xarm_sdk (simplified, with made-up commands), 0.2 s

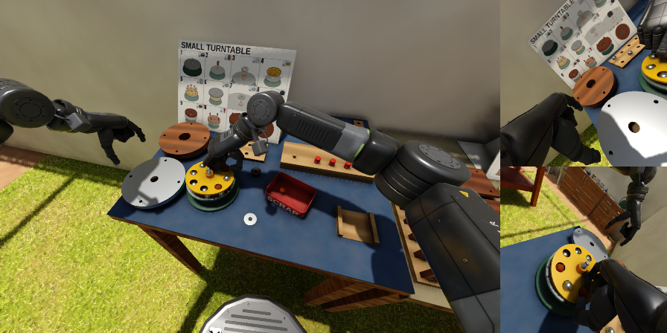R 490 123 51, 0 4 -100, -12 99 4, 14, tips 18 26 106, 17 67 107, 6 43 74, -10 40 66, -22 39 59. L 502 397 103, 0 0 -100, -95 30 0, 56, tips 15 2 125, 15 -95 125, 7 -43 75, -10 -41 66, -21 -39 60. Base. Head 6 40. Camera 156 11 464, 65 7 -76, 10 -100 -1
right.set_servo_cartesian([489.6, 122.9, 51.2, 177.7, 0.1, -172.9])
right.set_gripper_position(121)
right.move_thumb(17.5, 26.5, 106.0)
right.move_index(17.3, 67.1, 107.3)
right.move_middle(6.5, 43.2, 73.8)
right.move_ring(-10.1, 40.0, 65.8)
right.move_little(-21.5, 39.3, 59.4)
left.set_servo_cartesian([502.3, 396.7, 102.9, 179.9, -0.2, -107.4])
left.set_gripper_position(496)
left.move_thumb(15.3, 1.7, 124.7)
left.move_index(15.0, -95.3, 125.1)
left.move_middle(6.6, -43.3, 74.6)
left.move_ring(-10.0, -40.5, 66.0)
left.move_little(-21.4, -39.1, 59.6)
base.move(0.0, 0.0, 0.0)
head.move(5.7, 40.2)

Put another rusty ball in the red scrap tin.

right.set_servo_cartesian([489.5, 122.9, 50.6, 177.8, 0.1, -172.9])
right.set_gripper_position(79)
right.move_thumb(17.5, 31.4, 106.0)
right.move_index(18.3, 62.1, 107.3)
right.move_middle(6.5, 43.3, 73.9)
right.move_ring(-10.2, 40.1, 65.2)
right.move_little(-21.2, 39.2, 59.4)
left.set_servo_cartesian([502.4, 396.8, 102.7, 179.8, -0.2, -107.4])
left.set_gripper_position(498)
left.move_thumb(15.3, 2.0, 124.6)
left.move_index(14.8, -95.6, 125.9)
left.move_middle(6.6, -43.3, 74.7)
left.move_ring(-10.1, -40.6, 66.0)
left.move_little(-21.4, -39.2, 59.9)
base.move(0.0, 0.1, 0.0)
